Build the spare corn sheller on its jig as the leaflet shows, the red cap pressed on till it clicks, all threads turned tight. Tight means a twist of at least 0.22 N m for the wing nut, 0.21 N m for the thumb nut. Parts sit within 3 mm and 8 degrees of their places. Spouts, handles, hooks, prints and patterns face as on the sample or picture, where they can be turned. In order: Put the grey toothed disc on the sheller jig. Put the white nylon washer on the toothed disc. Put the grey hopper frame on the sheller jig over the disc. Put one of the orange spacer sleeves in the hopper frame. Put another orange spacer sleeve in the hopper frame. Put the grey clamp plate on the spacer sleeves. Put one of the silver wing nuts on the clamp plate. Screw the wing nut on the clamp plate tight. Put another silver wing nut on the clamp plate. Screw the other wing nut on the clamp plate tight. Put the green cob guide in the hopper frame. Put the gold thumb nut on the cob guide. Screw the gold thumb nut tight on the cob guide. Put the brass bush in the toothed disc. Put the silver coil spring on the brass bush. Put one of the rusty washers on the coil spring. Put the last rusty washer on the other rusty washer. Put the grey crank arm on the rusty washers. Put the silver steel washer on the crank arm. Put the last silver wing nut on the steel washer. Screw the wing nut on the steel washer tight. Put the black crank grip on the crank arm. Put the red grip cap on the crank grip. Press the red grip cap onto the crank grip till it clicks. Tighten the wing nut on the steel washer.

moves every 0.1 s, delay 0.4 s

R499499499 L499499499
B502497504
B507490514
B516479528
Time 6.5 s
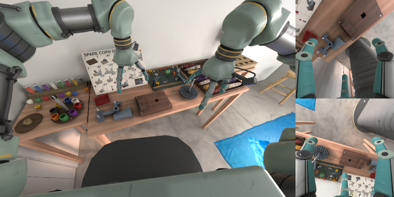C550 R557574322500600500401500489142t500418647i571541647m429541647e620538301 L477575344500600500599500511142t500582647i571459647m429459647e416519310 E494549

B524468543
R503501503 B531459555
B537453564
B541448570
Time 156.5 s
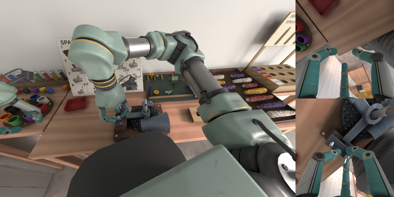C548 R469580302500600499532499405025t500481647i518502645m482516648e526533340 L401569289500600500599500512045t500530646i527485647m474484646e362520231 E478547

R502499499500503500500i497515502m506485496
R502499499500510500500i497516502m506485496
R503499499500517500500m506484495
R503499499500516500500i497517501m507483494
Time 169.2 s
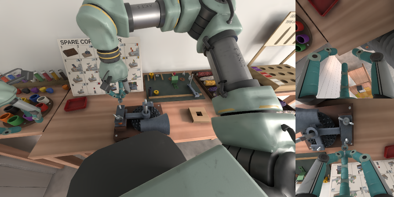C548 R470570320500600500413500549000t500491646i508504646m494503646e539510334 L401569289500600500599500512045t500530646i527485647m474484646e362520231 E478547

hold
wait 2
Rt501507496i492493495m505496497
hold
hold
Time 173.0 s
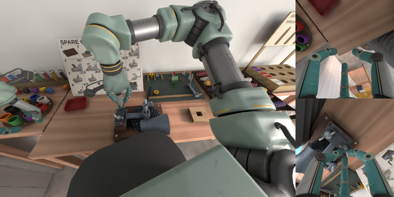C548 R471577315500600500471500596014t500485646i514510647m489506646e537515336 L401569289500600500599500512045t500530646i527485647m474484646e362520231 E478547

R500500494500567500500
R499500494500567500500i498500501
R498499495500567500500
R497499496500567500500
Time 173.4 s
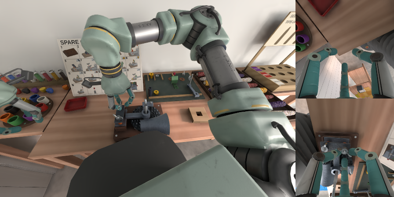C548 R471578313500600500545500589023t500481647i518510646m484509647e537518337 L401569289500600500599500512045t500530646i527485647m474484646e362520231 E478547

R496499497500568500500
R496500497500568500500i498499499
R495500498500568500500
R496499499500567500500i499499499
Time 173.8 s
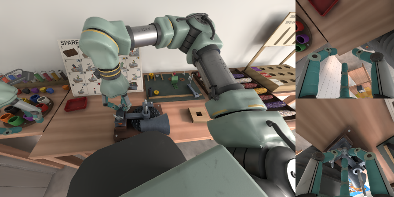C548 R470578311500600500595500532023t500481646i517510647m484509647e535522339 L401569289500600500599500512045t500530646i527485647m474484646e362520231 E478547

R496499501500567500500e492516503
R496499501500567500500t500498501
R496499502500567500500
R497499503501567500500
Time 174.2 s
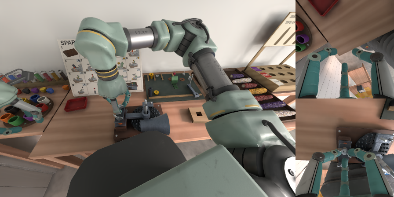C548 R468578311500600500594500465022t500481646i516510647m484509647e532525339 L401569289500600500599500512045t500530646i527485647m474484646e362520231 E478547

R498499504501567500500
R499500504500567500500
R500499504500567501500t500499500
R501500505500567501500i498500499e495519502
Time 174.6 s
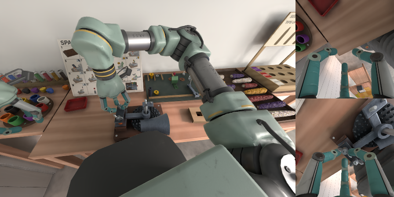C548 R466578311500600500533500406023t500481647i517509647m484509647e529530340 L401569289500600500599500512045t500530646i527485647m474484646e362520231 E478547

R502499505500567500500
R502500504500567500500
R503499504500567500500
R504499503500564500500
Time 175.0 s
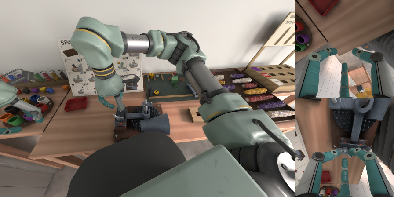C548 R466578312500600500467500406023t500480647i517509647m484509647e528534341 L401569289500600500599500512045t500530646i527485647m474484646e362520231 E478547

R504499502500546500500t500501500
R503499500500525500500
hold
hold
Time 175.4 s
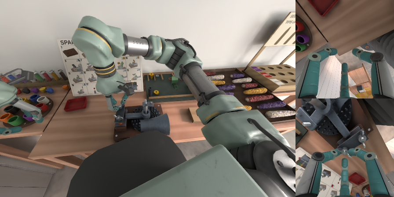C548 R466578314500600500406500465023t500480647i517509646m484509647e527540341 L401569289500600500599500512045t500530646i527485647m474484646e362520231 E478547

Ri498501500
hold
Rt500501500
R501498499500496500500
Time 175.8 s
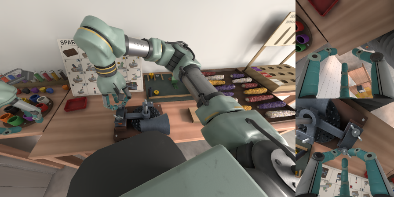C548 R467578315500600500400500496023t500480647i517509646m484509647e527542341 L401569289500600500599500512045t500530646i527485647m474484646e362520231 E478547

R499494498500477500500
R498488497500455500500
R498484495500438501500
R499483494500431501500i501499500e502474496
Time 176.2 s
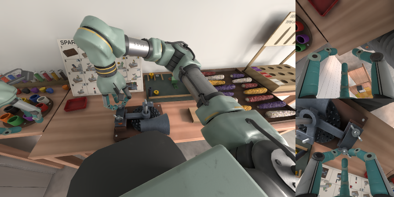C548 R467578315500600500400500495023t500481647i516510647m484509647e527542341 L401569289500600500599500512045t500530646i527485647m474484646e362520231 E478547

R501488495500430500500e503480497
R502493495500429500500
R503497496500429500500
R503499496500429500500
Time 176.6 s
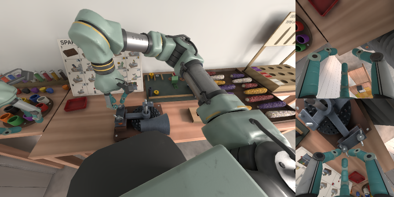C548 R466575314500600500415500448022t500481647i515510646m484509647e527537341 L401569289500600500599500512045t500530646i527485647m474484646e362520231 E478547

R504499497500429500500
R504499497500429500500
R504498498500429500500
R503498499500429500500
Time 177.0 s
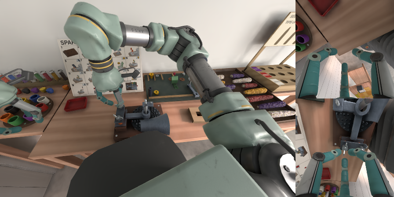C548 R466573312500600500480500402022t500481647i516509647m484509647e528530340 L401569289500600500599500512045t500530646i527485647m474484646e362520231 E478547

R503499500500429500500
R503499500500429500500e504492498
R502499499500429500500
R502499499500429500500
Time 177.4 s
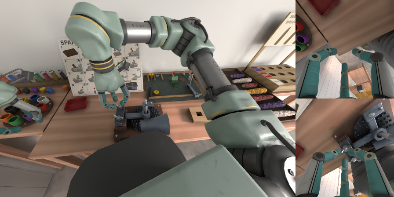C548 R467573312500600500550500413022t500481647i516509647m484509647e530525339 L401569289500600500599500512045t500530646i527485647m474484646e362520231 E478547

R502499499500429500500
R502499498500429500500
R502499498500429500500
R502498498500429500500
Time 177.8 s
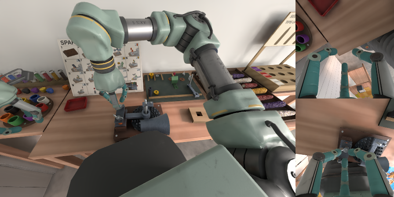C548 R467573312501600500599500487022t500481647i516509647m484509647e532521338 L401569289500600500599500512045t500530646i527485647m474484646e362520231 E478547

R503499498500429500500
R504498498500429500500
R504499498500429500500
R505499498499429500500e505498500
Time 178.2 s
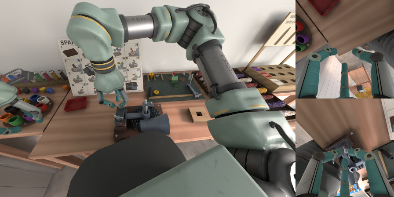C548 R467573311500600500577499564022t500481647i516509647m484509647e533517336 L401569289500600500599500512045t500530646i527485647m474484646e362520231 E478547

R505499499500429500500e504498500
R505499500500429500500
R505501501500429500500
R505504502500433500500
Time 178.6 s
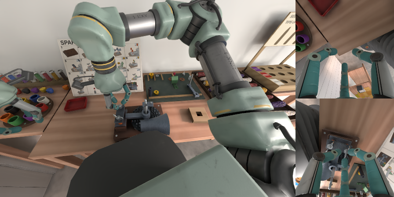C548 R468573311500600500506500600022t500481647i516509647m484509647e534514335 L401569289500600500599500512045t500530646i527485647m474484646e362520231 E478547

R504510502500451500500
R503514501500477500500
R500513499500514500500
R498509497500544500500
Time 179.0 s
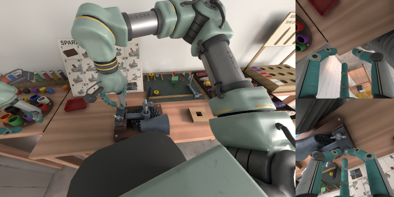C548 R469574311500600500431500572022t500481647i516509647m484509647e535513335 L401569289500600500599500512045t500530646i527485647m474484646e362520231 E478547

R497504496500563500500
R497501495500569500500
R496500497500570500500
R496499498500571500500e493512503
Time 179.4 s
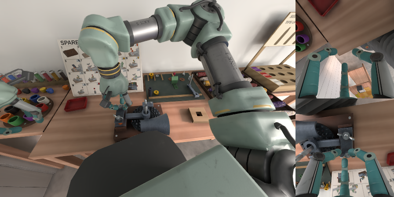C548 R470578312500600500417500556022t500481647i516509647m484509647e536515336 L401569289500600500599500512045t500530646i527485647m474484646e362520231 E478547

R496499500500572500500
R496499501500572501500i499502500
R496499502500571501500m501498499
R497499502500571501500
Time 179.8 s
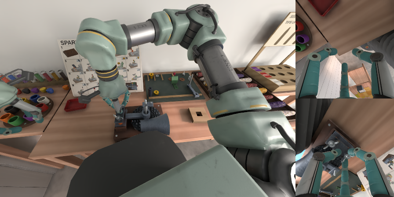C548 R468579310500600500471500596023t500481647i517508646m483511647e534517337 L401569289500600500599500512045t500530646i527485647m474484646e362520231 E478547

R498499503500571500500i499502500m502497499
R498499504500571500500i499502500
R499499504500571500500e496514504
R500499505500571500500i499502500m501497499e497517505
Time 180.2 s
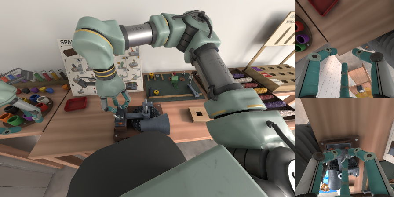C548 R467578311500600500551500586023t500481647i517509647m483511647e532520337 L401569289500600500599500512045t500530646i527485647m474484646e362520231 E478547

R502499505500571500500e499516505
R503499505500571500500
R504499504500571500500m501497499
R505499503500572500500
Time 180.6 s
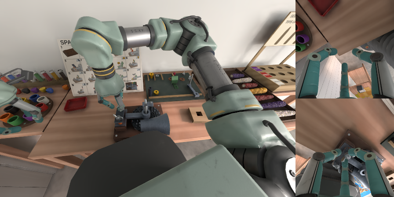C548 R466578312500600500598500521023t500481647i517509647m483511647e531524338 L401569289500600500599500512045t500530646i527485647m474484646e362520231 E478547

R505499502500572500500
R506499502500571500500m501497500
R506499501500571500500i498501500e500520504
R507499500500571500500
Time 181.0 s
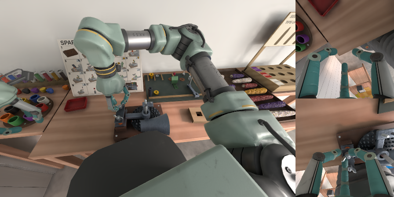C548 R466579314500600500582500443023t500481647i517510647m484510646e531529340 L401569289500600500599500512045t500530646i527485647m474484646e362520231 E478547

R507499498500571500500
R506499497500571500500
R506499496500571500500
R505500495500571500500m501499499
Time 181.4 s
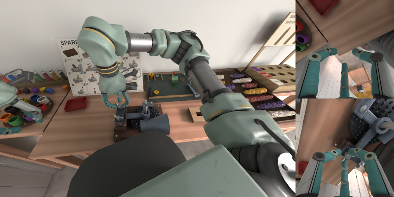C548 R468579315500600500514500401023t500481647i517510647m484509647e531534341 L401569289500600500599500512045t500530646i527485647m474484646e362520231 E478547

R504500495500571500500
R503499494500568500500i498502499e491520500
R502499496500549500500e493517500
hold
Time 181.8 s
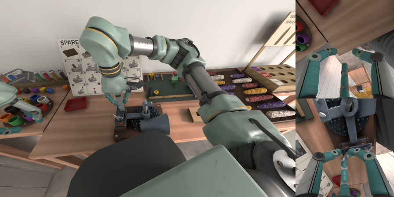C548 R469579314500600500437500422022t500481647i517509647m484508647e530540342 L401569289500600500599500512045t500530646i527485647m474484646e362520231 E478547

R501499499
Rm501500500
hold
R501499499500500500500
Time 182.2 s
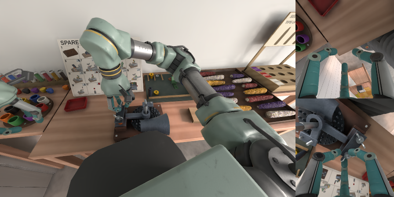C548 R470579313500600500401500488022t500481647i516509646m483509647e528546342 L401569289500600500599500512045t500530646i527485647m474484646e362520231 E478547

R501496501500488500500i498501500m501500499e504490500
R500491502500466500500e508478500
R500486504500445500500
R499482504500434500500m500501500
R498485503500430500500i501499500m499501501
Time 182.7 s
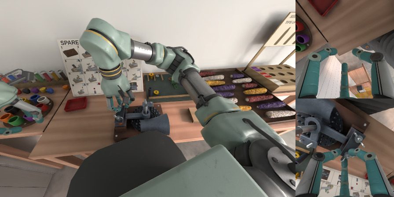C548 R470579313500600500400500495022t500481647i516510646m483509647e528547342 L401569289500600500599500512045t500530646i527485647m474484646e362520231 E478547

R497490502500429500500
R497496501500429500500
R498498500500429500500
R498499499500429500500e502487497
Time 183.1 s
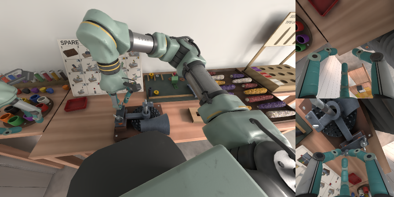C548 R470575314500600500420500440021t500481647i515511646m484509646e530538342 L401569289500600500599500512045t500530646i527485647m474484646e362520231 E478547

R499498498500429500500
R499499497500429500500
R499499497500429500500
R500499498500429500500
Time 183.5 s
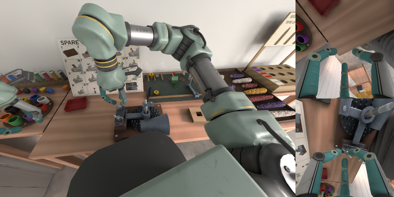C548 R468574315501600500480500402022t500481647i516510646m484510647e531530340 L401569289500600500599500512045t500530646i527485647m474484646e362520231 E478547

R500499498500429501500
R501499499500429501500
R501499499500429500500e502492498
R501498499500429500500
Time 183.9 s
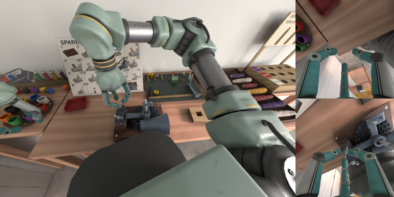C548 R468573314501600500558500419022t500481647i516510646m483510647e532525339 L401569289500600500599500512045t500530646i527485647m474484646e362520231 E478547

R500498499500429500500
R500499499500429500500
R500499499500429500500
R499499499500429500500
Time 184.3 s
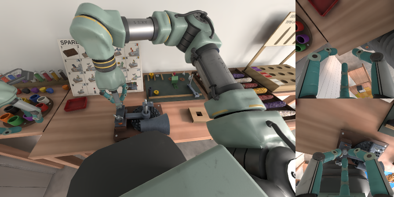C548 R467573314500600500600500497022t500481647i516510646m483510647e533521338 L401569289500600500599500512045t500530646i527485647m474484646e362520231 E478547

R499499499500429500500
R499499498500429500500
R499498498500429500500
R499499497500429500500e497497498
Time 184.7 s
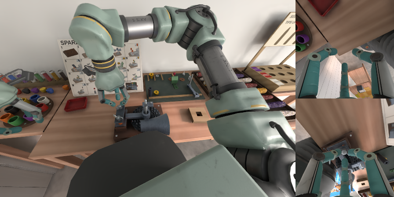C548 R467574314500600500577500564022t500481647i516510646m483510647e533518337 L401569289500600500599500512045t500530646i527485647m474484646e362520231 E478547

R499499496500429500500
R500500495500429500500
R501502495500429500500
R502507495500441500500
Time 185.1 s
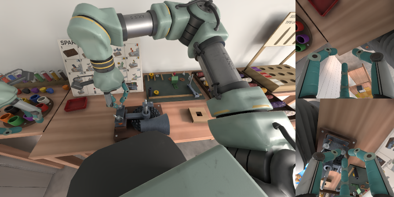C548 R466574313500600500495500600022t500481647i516510646m483510647e533514335 L401569289500600500599500512045t500530646i527485647m474484646e362520231 E478547

R502513497500463500500
R501514499500496500500
R500511502500530500500
R500506504500554500500
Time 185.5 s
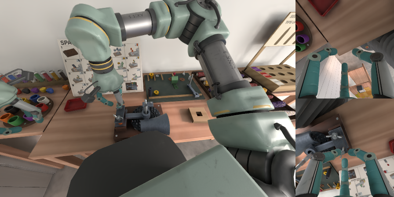C548 R466574312500600500424500565022t500481647i516510646m483510647e532513334 L401569289500600500599500512045t500530646i527485647m474484646e362520231 E478547

R501502505500567500500
R502500505500570501500e501512505
R503499505500571501500e502513505
R503499504500571501500
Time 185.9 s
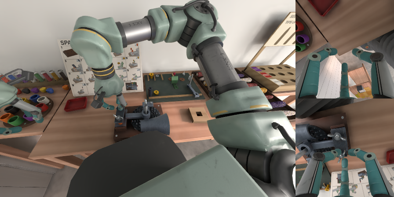C548 R466578312500600500422500563022t500481647i516510646m483510647e532515335 L401569289500600500599500512045t500530646i527485647m474484646e362520231 E478547

R504499504500572500500
R505499503500572500500t500501499m499499500
R506499502500571500500m499498500
R507499501500571500500
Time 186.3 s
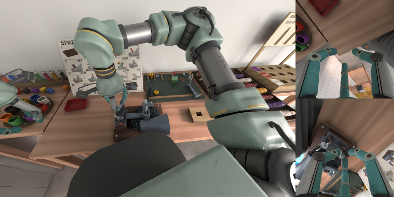C548 R466579314500600500491500600023t500480647i516510646m484510647e532518337 L401569289500600500599500512045t500530646i527485647m474484646e362520231 E478547

R507499500500571500500
R507499499500571500500e502515505
R506499497500571500500
R506499496500571500500m499497499
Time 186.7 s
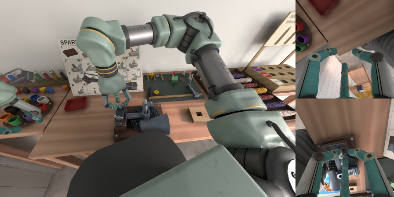C548 R467579315500600500567500574023t500481647i516510646m484511647e533521338 L401569289500600500599500512045t500530646i527485647m474484646e362520231 E478547

R505499495501571500500
R504499495501572500500m499497500
R503499494500572500500
R502499494500571500500e494520504
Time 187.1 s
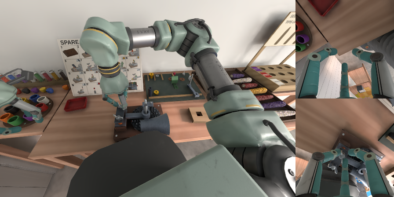C548 R469579315500600500600500501023t500481647i516510646m484510647e534525340 L401569289500600500599500512045t500530646i527485647m474484646e362520231 E478547

R501499494500571500500e492519503
R500499494500571500500e489520502
R499499494500571500500m498497500
R498499495500571500500
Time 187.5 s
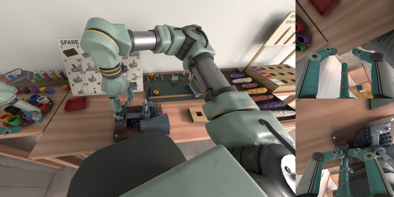C548 R470579313500600500568500427022t500481646i516510646m484510647e534529341 L401569289500600500599500512045t500530646i527485647m474484646e362520231 E478547

R497499495500571500500t500501500
R496499496500572500500
R496499498500572501500
R495500499500571501500e490513499
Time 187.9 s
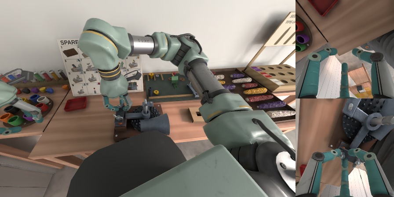C548 R470579312500600500504500400022t500481646i516510646m484510647e531536341 L401569289500600500599500512045t500530646i527485647m474484646e362520231 E478547

R496499500500571500500
R497499500500559500500
R498499500500537500500m498499500
hold
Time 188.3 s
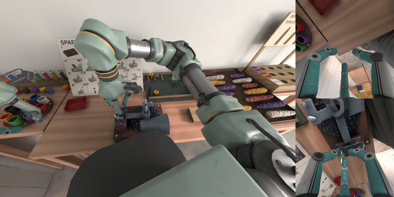C548 R468579310500600500429500430022t500481647i516510646m484509647e527542342 L401569289500600500599500512045t500530646i527485647m474484646e362520231 E478547

Rm499499500
hold
hold
R503494499500477500500t500502499m499500500
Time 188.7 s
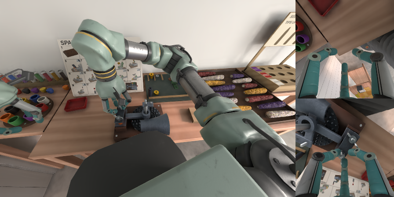C548 R467579311500600500400500494022t500481647i516509646m483509647e524545341 L401569289500600500599500512045t500530646i527485647m474484646e362520231 E478547

R505489499500455500500
R507484499500436500500
R507483499500431500500m501501500
R507487501500429500500t500499500
R505492502500429500500e512481499
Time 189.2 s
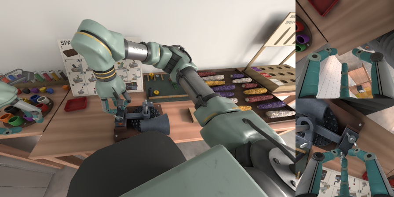C548 R467579311500600500400500491022t500481647i516509646m483509646e524545341 L401569289500600500599500512045t500530646i527485647m474484646e362520231 E478547

R504497503500429500500
R503499503500429500500
R502499503500429500500
R501498502500429500500
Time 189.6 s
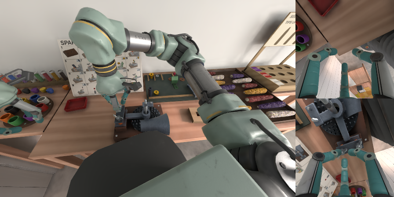C548 R468575310500600500427500432022t500482646i516509646m483509647e528535341 L401569289500600500599500512045t500530646i527485647m474484646e362520231 E478547

R501499502500429500500
R501499502500429500500
R501499501500429500500e504490498
R501498500500429500500
